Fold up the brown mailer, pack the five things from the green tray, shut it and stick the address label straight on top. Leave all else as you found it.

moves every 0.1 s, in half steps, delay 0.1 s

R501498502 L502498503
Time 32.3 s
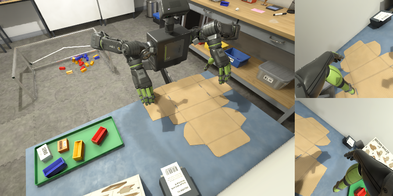C548 R494632380500600499545499411096t515488623i521606624m504606625r487607622l472604602e428600452 L579627404500600500456500590096t515512623i521394624m504394625r487393622l472396602e620606477

R501494502 L502494503
R502484503e498490501 L501486502e497488499
R500472504e498476501 L499474503e499476498
R501462502e498464501 L499462503e499464498
R501454502e500460500 L502454503e497456499
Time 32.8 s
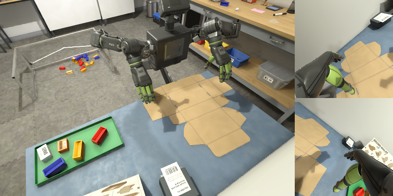C548 R494628380500600499545499411096t515488623i521606624m504606625r487607622l472604602e428597452 L579623404500600500456500590096t515512623i521394624m504394625r487393622l472396602e620603477

R502446503e503456501 L502446503e496452500
R500450504e500458500 L502450503e496456500
R502452503e500458500 L499452503e497456499
R501454502e500458500 L501456502e497456499
R501454502e500460500 L501456502e497458499
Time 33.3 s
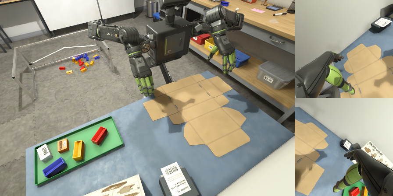C548 R494615380500600499545499411096t515488623i521606624m504606625r487607622l472604602e428585452 L579610404500600500456500590096t515512623i521394624m504394625r487393622l472396602e619591477

R502460503e498464501 L502460503e500462500
R502462503e497464499 L500460504e499462498
R499460503e497462499 L502460503e499460498
R499456503e498460501 L502458503e499458498
R502456503e500460500 L502456503e499458498
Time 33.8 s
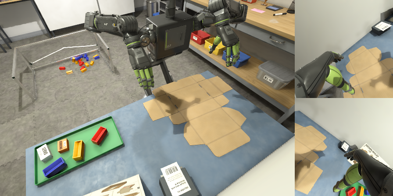C548 R493605380500600499545499411096t515488623i521606624m504606625r487607622l472604602e428574452 L579600404500600501455500590096t515512623i521394624m504394625r487393622l472396602e619580477

R502454503e500458500 L502454503e497458499
R502454503e500458500 L501454502e497458499
R502456503e500460500 L499458503e497458499
R502458503e499462498 L500460504e499460498
R499460503e497462499 L502460503e499462498
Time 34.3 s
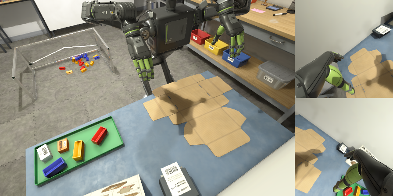C548 R494593380500600499545499411096t515488623i521606624m504606625r487607622l472604602e428563452 L579588404500600500456500590096t515512623i521394624m504394625r487393622l472396602e619569477

R499464503e497462499 L502464503e501462497
R502472503e497470499 L502474503e503470498
R502484503e497484499 L502486503
hold
hold
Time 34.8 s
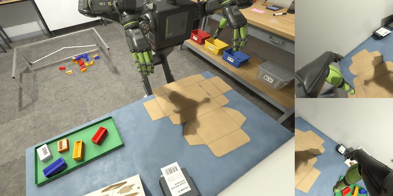C548 R494587380500600499545499411096t515488623i521606624m504606625r487607622l472604602e428554452 L579582404500600500456500590096t515512623i521394624m504394625r487393622l472396602e620561477

hold
hold
hold
B496497501
B487490503
B475482507
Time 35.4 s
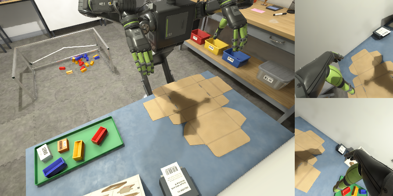C548 R494587380500600500545500411096t515488623i521606624m504606625r487607622l472604602e427555452 L579582404500600501455499589096t515512623i521394624m504394625r487393622l472396602e620561477

L487492510 B464474509
B456468511
B452465512
B453465512
B456468511
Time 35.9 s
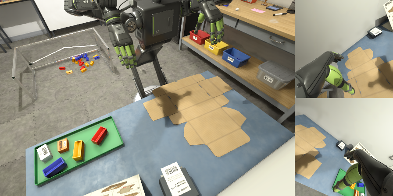C548 R473587392501600499549499413096t515488623i521606624m504606625r487607622l472604602e407555460 L558581419501600500452500588096t515512623i521394624m504394625r487393622l472396602e600560491

B463473509
B472479507
B484488504
hold
hold
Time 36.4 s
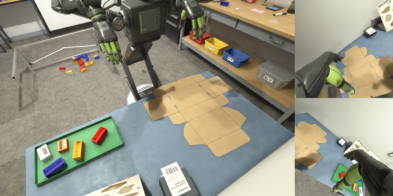C548 R460587399501600499551499414096t515488623i521606624m504606625r487607622l472604602e391554466 L543581428501600500450500586096t515512623i521394624m504394625r487393622l472396602e581561503

hold
hold
hold
hold
hold
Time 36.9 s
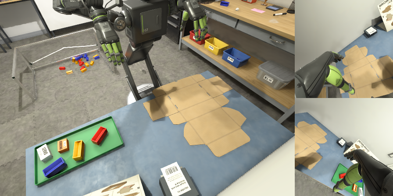C548 R461587397500600499551499414096t515488623i521606624m504606625r487607622l472604602e391555466 L545582427500600501450500586096t515512623i521394624m504394625r487393622l472396602e581561503

hold
hold
hold
Li500499500
Lt500505498i500493497m500497498r500499500
